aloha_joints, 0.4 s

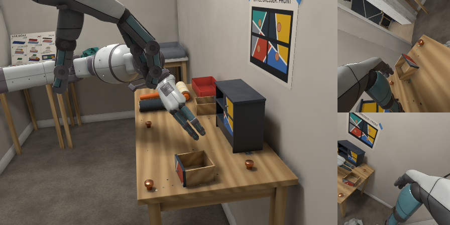R joints 148 57 -72 111 84 -97 52, 688 -249 414, 0 0 -100, 100 0 0, 119, tips 21 -14 152, 30 130 154, 6 130 155. L joints 118 49 -75 96 86 -52 -46, 881 167 122, 51 9 -86, -16 99 1, 114, tips 21 9 153, 30 -125 155, 5 -125 155. Torso joints 275. Base. Camera 749 -716 536, 7 92 -38, 99 -10 -7
[2.058, 0.858, -1.316, 1.671, 1.503, -0.912, -0.809, 0.96, 0.021, 0.009, 0.153, 0.030, -0.125, 0.155, 0.005, -0.125, 0.155, 2.577, 0.998, -1.262, 1.938, 1.461, -1.695, 0.911, 1.00, 0.021, -0.014, 0.152, 0.030, 0.130, 0.154, 0.006, 0.130, 0.155, 0.275, 0.000, 0.000, 0.000]

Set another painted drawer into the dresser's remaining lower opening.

[2.094, 0.752, -1.339, 1.711, 1.483, -0.962, -0.646, 0.96, 0.021, 0.009, 0.153, 0.030, -0.125, 0.155, 0.005, -0.125, 0.155, 2.576, 0.998, -1.263, 1.939, 1.460, -1.694, 0.912, 1.00, 0.021, -0.014, 0.152, 0.030, 0.130, 0.154, 0.006, 0.130, 0.155, 0.276, 0.000, 0.000, 0.000]
